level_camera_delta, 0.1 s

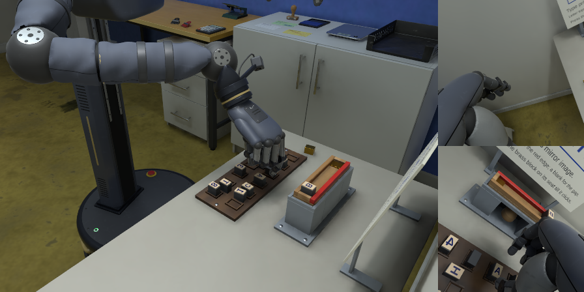R 87 421 580, 0 100 0, 75 0 -66, 21, tips 15 21 124, 15 73 125, 7 43 74, -10 40 66, -21 40 59. L 177 165 905, 0 100 0, -92 0 40, 96, tips 15 12 123, 21 -106 124, 4 -106 125, -13 -107 122, -28 -104 102. Base. Camera 481, 0 54 84, 100 0 0

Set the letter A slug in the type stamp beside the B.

R499512502500500500499t500500500i500499500m500500500r500500500l500499501 L500500500500500500500
